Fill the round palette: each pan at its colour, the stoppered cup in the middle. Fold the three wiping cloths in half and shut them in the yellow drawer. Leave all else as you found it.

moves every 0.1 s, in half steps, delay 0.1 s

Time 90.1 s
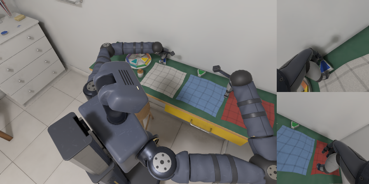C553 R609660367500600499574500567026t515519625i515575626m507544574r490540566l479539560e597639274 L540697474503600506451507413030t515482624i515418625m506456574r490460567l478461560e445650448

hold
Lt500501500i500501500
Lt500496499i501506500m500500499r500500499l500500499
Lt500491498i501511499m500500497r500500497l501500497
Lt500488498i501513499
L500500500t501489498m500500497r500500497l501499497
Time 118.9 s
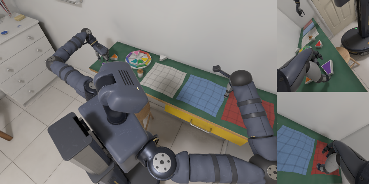C553 R609660367500600499574500567026t515519625i515575626m507544574r490540566l479539560e597639274 L428690468503600498414504551040t516491625i515416626m506456574r490459565l478461559e374645415

hold
hold
L500508500
L500518500
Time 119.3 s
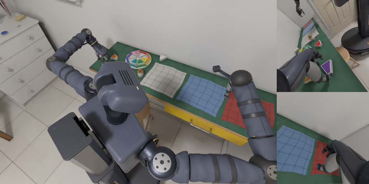C553 R609660367500600499574500567026t515519625i515575626m507544574r490540566l479539560e597639274 L428691469503600498414504551040t516491625i515416626m506456574r490459565l478461559e374645415

L500524500
L499524502
L499520502
L500514500
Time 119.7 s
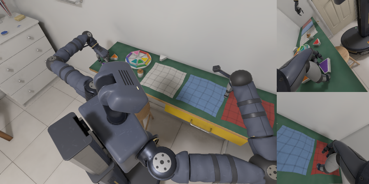C553 R609660367500600499574500567026t515519625i515575626m507544574r490540566l479539560e597639274 L427696469503600498414504551040t516491625i515416626m506456574r490459565l478461559e374645415

L500506500
hold
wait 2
Lt500496500i500504500
hold
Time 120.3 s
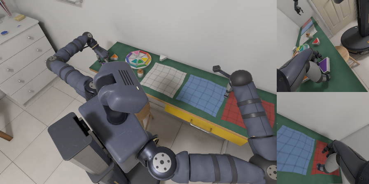C553 R609660367500600499574500567026t515519625i515575626m507544574r490540566l479539560e597639274 L428697469503600498414504551040t516491625i515416626m506456574r490459565l478461559e375645415

hold
Lt500497500i500505500
Lt500497500
Lt500497500i500505500
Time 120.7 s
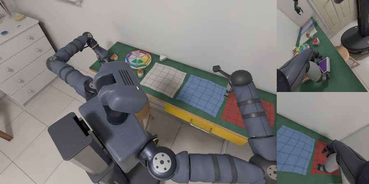C553 R609660367500600499574500567026t515519625i515575626m507544574r490540566l479539560e597639274 L428697469503600498414504551034t516487625i515421626m506456574r490459565l478461559e375645415

Lt500496500i500506500
Lt500496500i500501500
Lt500498499i500504499
Lt500493499i501509498m500500498r500500499l501500499
Lt500488498i501514497m500500497r500500497l501500497
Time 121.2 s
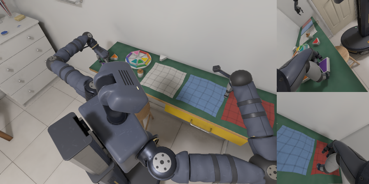C553 R609660367500600499574500567026t515519625i515575626m507544574r490540566l479539560e597639274 L427697469503600498414504551029t515485624i515425626m506456574r490459565l478461559e375645415

Lt500486498m500500497
Li501513498m500500497r500500497l501500497
Lt501486498m500500497r500500497
Lm500500497l500500498
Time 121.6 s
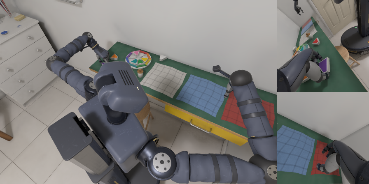C553 R609660367500600499574500567026t515519625i515575626m507544574r490540566l479539560e597639274 L428697469503600498414504551028t515484624i515426625m506456570r490459562l479461556e375645415

Lm500500497r500499497l500500498
hold
L500492500500496500500m500500497r500499497l500499498
L500480500500488500500
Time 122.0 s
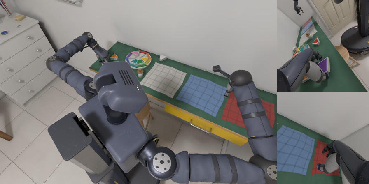C553 R609660367500600499574500567026t515519625i515575626m507544574r490540566l479539560e597639274 L428697469503600498414504551028t515484624i515426625m506456567r490459559l479460553e375645415

L501468498500478500500m500500497r500499498
L503458499500468500500m500499498l500499499
L508460503500464500500
L516472505500462500500
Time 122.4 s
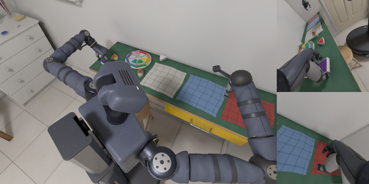C553 R609660367500600499574500567026t515519625i515575626m507544574r490540566l479539560e597639274 L428690469503600499406504534028t515484624i515426625m506455563r490458556l478459551e372644412

L521486508500462500500
L525494509500462500500
L525498509500462500500
L525498509501462498500
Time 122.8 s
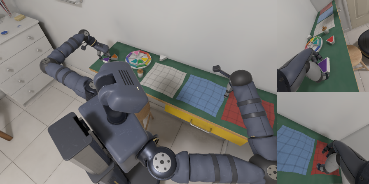C553 R609660367500600499574500567026t515519625i515575626m507544574r490540566l479539560e597639274 L433687471503600499400503506028t515484624i515426625m506455563r490458556l478459551e370642408

L527498510501462498500
L527496510501462498500
L525496509502462501500
L525498509502462501500
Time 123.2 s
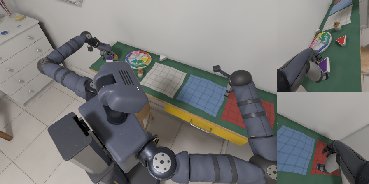C553 R609660367500600499574500567026t515519625i515575626m507544574r490540566l479539560e597639274 L438687473504600500402504481028t515484624i515426625m506455563r490458556l478459551e369640405

L525498509500462500500
L525496509501460498500
L527496510501460498500e503488502
L527498510500462500500
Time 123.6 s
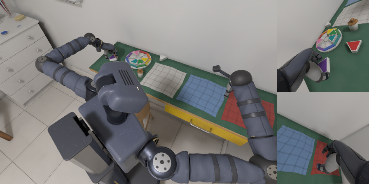C553 R609660367500600499574500567026t515519625i515575626m507544574r490540566l479539560e597639274 L444686475503600502413504450028t515484624i515426625m506455563r490458556l478459551e369636404

L527498510500462500500
L525498509500462500500
L527496510501462498500
L527496510500462500500
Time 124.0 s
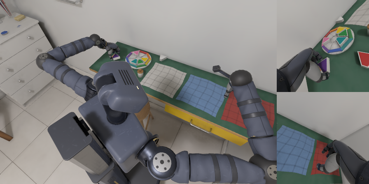C553 R609660367500600499574500567026t515519625i515575626m507544574r490540566l479539560e597639274 L449686478502600503431503428028t515484624i515426625m506455563r490458556l478459551e371633406

L525498509500460500500
L525498509500460500500
L527498510500462500500
L527498510500462500500
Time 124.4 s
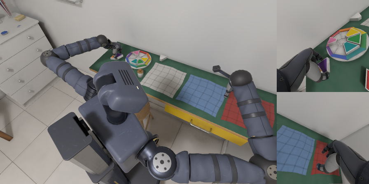C553 R609660367500600499574500567026t515519625i515575626m507544574r490540566l479539560e597639274 L455686480501600503454503411028t515484624i515426625m506455563r490458556l478459551e374633412

L527498510500462500500
L527498510500460500500
L527498510500460500500
L525498509500462500500
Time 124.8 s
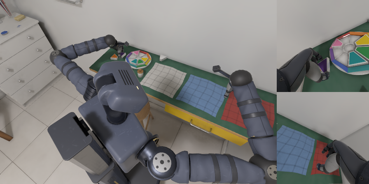C553 R609660367500600499574500567026t515519625i515575626m507544574r490540566l479539560e597639274 L461685482501600503482503402028t515484624i515426625m506455563r490458556l478459551e380639421

L525498509500462500500
L527496510502462501500
L527498510502462501500
L527498510500462500500
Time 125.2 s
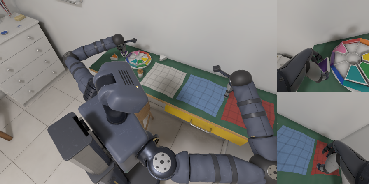C553 R609660367500600499574500567026t515519625i515575626m507544574r490540566l479539560e597639274 L466685484500600504510504401028t515484624i515426625m506455563r490458556l478459551e391651432

L527498510499462502500
L527498510499462502500
L525498509500464500500e566522527
L523498508500468500500e550490522
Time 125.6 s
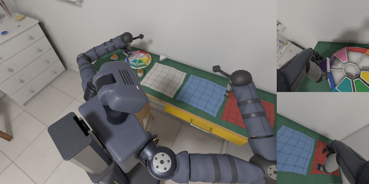C553 R609660367500600499574500567026t515519625i515575626m507544574r490540566l479539560e597639274 L472684486499600503538503408028t515484624i515426625m506455563r490458556l478459551e406661440

L522498507499470502500e538460519
L521498508499470502500e536438518
Re500500500 L521498508502468501500e536436514
Re500500500 L519502507502466501500e539442510
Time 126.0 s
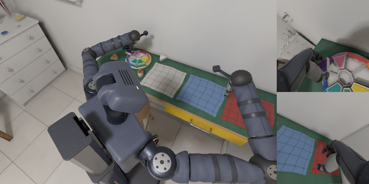C553 R609660367500600499574500567026t515519625i515575626m507544574r490540566l479539560e597639274 L477684488498600503559503419028t515484624i515426625m506455563r490458556l478459551e416654444

L517506506500464500500e544448509
L511512505500464500500e541460507
L505518503500464500500e531468503
L500520500500470500500e527478503
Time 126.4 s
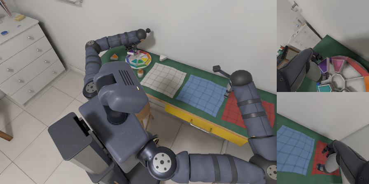C553 R609660367500600499574500567026t515519625i515575626m507544574r490540566l479539560e597639274 L480686489497600503576504435028t515484624i515426625m506455563r490458556l478459551e424643446

L500514500500478500500e516488501
L500508500500486500500e513494501
hold
hold
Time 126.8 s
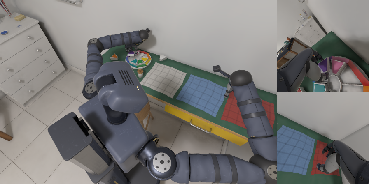C553 R609660367500600499574500567026t515519625i515575626m507544574r490540566l479539560e597639274 L480689490497600502587504450028t515484624i515426625m506455563r490458556l478459551e429640447

hold
L501504498
L501510498
L501514498e503492499
L501514498e503490499
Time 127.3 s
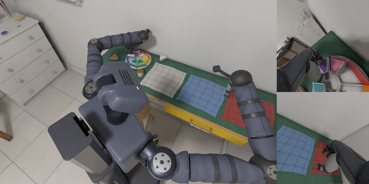C553 R609660367500600499574500567026t515519625i515575626m507544574r490540566l479539560e597639274 L480690490497600502586504450028t515484624i515426625m506455563r490458556l478459551e429640447

L501510498e503492499
L501512498e503494499
L501508498e503492499
L500506500e503492499
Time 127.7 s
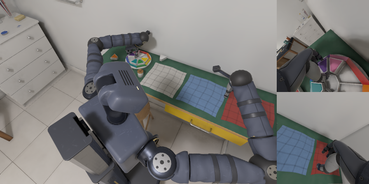C553 R609660367500600499574500567026t515519625i515575626m507544574r490540566l479539560e597639274 L480693489496600502586504450028t515484624i515426625m506455563r490458556l478459551e429639447

hold
hold
hold
Lt502490499i501510499
Lt500497500i500503500
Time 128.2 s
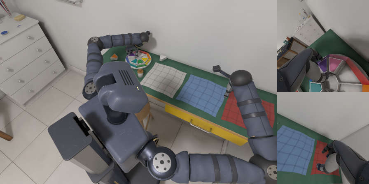C553 R609660367500600499574500567026t515519625i515575626m507544574r490540566l479539560e597639274 L480694489497600502586504450028t515484624i515426625m506455563r490458556l478459551e430638447

Lt500501500i500499500
L500498500t499502500i500498500
Lt499503500i500497500
Lt500504500i500496500
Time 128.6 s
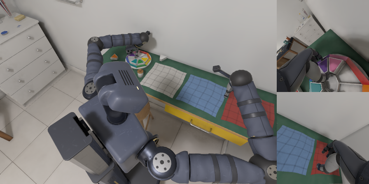C553 R609660367500600499574500567026t515519625i515575626m507544574r490540566l479539560e597639274 L480694489497600502586504450032t515486624i515424626m506455563r490458556l478459551e430638447

Lt500505500i500492500m500501505r500501502l500501501
Lt500503500m500502507r500502506l501502505
Lm500501507r500500505l500501504
Lm500500506r500501503l500501503
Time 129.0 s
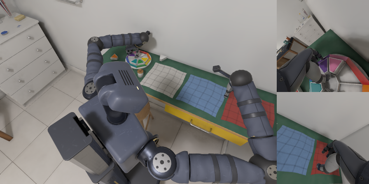C553 R609660367500600499574500567026t515519625i515575626m507544574r490540566l479539560e597639274 L480694489497600502586504450039t515491624i515416626m506457569r490459560l479460554e430638447

Lr500500502l500500502
Lr500500502
Lm500500501r500500502l501500502
Lr500500502
Lr500500502l500500502
hold
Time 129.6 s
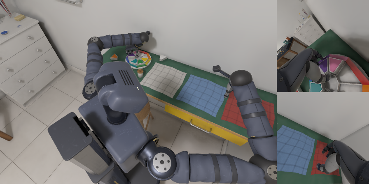C553 R609660367500600499574500567026t515519625i515575626m507544574r490540566l479539560e597639274 L480694489497600502586504450040t515491624i515416626m506457574r490459564l479461558e430638447

Ll500500501
Lr500501501
hold
L498498499
L498486499
L498472499
L493456500e490474494
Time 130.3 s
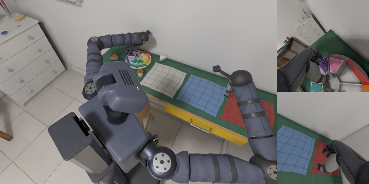C553 R609660367500600499574500567026t515519625i515575626m507544574r490540566l479539560e597639274 L480692489497600502586504450040t515491624i515416626m506457574r490460566l479461559e429637446

L481446500e482468491
L460460500500502500500e461484490
L438482501e441504489
L427496503500502500500e435514487
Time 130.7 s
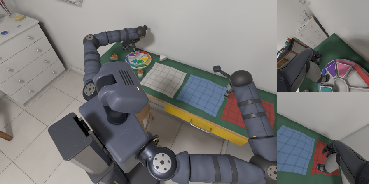C553 R609661367500600500574500567026t515519625i515575626m507544574r490540566l479539560e597639274 L474683489497600502586504449040t515491624i515416626m506457574r490460566l479461559e425633445

L427500503500502500500e434518484
L428500502e434524482
L428500502500502500500e437524479
L427502503
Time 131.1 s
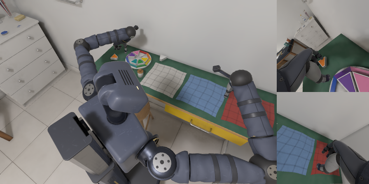C553 R609660367500600500574500567026t515519625i515575626m507544574r490540566l479539560e597639274 L458682490497600502585504448040t515491624i515416626m506457574r490460566l479461559e410637441

L431506504500502500500
L450522501
L471538501
L488538500
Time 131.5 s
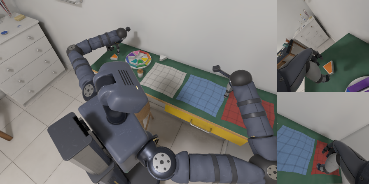C553 R609660367500600500574500567026t515519625i515575626m507544574r490540566l479539560e597639274 L445686490498600502585503447040t515491624i515416626m506457574r490460566l479461559e399643437

L497526501
L500514500
hold
hold
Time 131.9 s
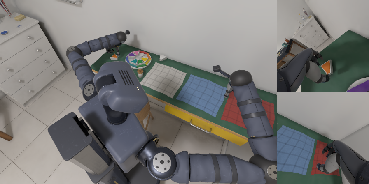C553 R609660367500600499574500567026t515519625i515575626m507544574r490540566l479539560e597639274 L445691490497600502585504447040t515491624i515416626m506457574r490460566l479461559e397644436

hold
L500506500
L501514498
L501522498
L501526498
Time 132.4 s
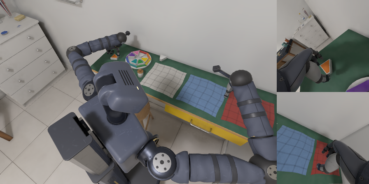C553 R609660367500600499574500567026t515519625i515575626m507544574r490540566l479539560e597639274 L445693490497600502585504447040t515491624i515416626m506457574r490460566l479461559e397645436

L501522498500498500500
L501514498
hold
hold
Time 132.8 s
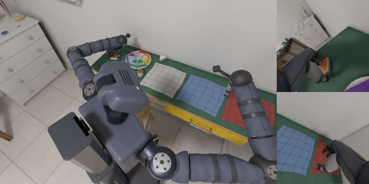C553 R609660367500600499574500567026t515519625i515575626m507544574r490540566l479539560e597639274 L445697490497600502585504448040t515491624i515416626m506457574r490460566l479461559e398645436

hold
Lt500495500i500504500
hold
L500500500
Lt500496500i500505500
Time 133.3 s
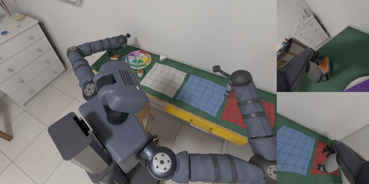C553 R609660367500600499574500567026t515519625i515575626m507544574r490540566l479539560e597639274 L445697490497600502585504448035t515487624i515419626m506457574r490460566l479461559e398645436

hold
Lt500497500i500506500
Lt500496500i500506500
Lt500499500i500503500
Lt501494499i501507498m500500499r500499499l500500499
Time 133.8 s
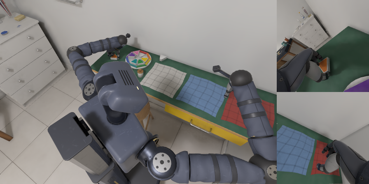C553 R609660367500600499574500567026t515519625i515575626m507544574r490540566l479539560e597639274 L445697490497600502585504448029t515484624i515424626m506457574r490460566l479461559e398645436

Lt501489498i502512497m500500497r500500497l501500497
Lt501487498i502513497
Lt501486498i501513498m500500497r500500497l501499497
Lm500500497r500500497
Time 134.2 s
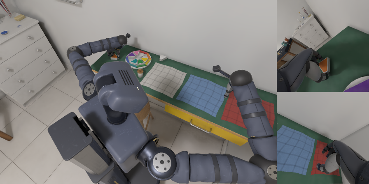C553 R609660367500600499574500567026t515519625i515575626m507544574r490540566l479539560e597639274 L445697490497600502585504448028t515484624i515426625m506457571r490460564l479461557e398645436

Lm500500497r500500497l500500498
Lm500500497r500500497l500500498
L500490500500504500500
L500474500500510500500m500500497r500499497l500499498
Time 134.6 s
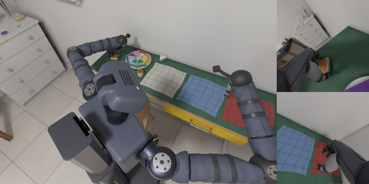C553 R609660367500600499574500567026t515519625i515575626m507544574r490540566l479539560e597639274 L445697490497600502585504448027t515484624i515426625m506457568r491460560l479460554e398645436

L503456499500518500500
L506442499500528500500
L515448498500534500500m500499498r499499499l500499499
L525472497500536500500
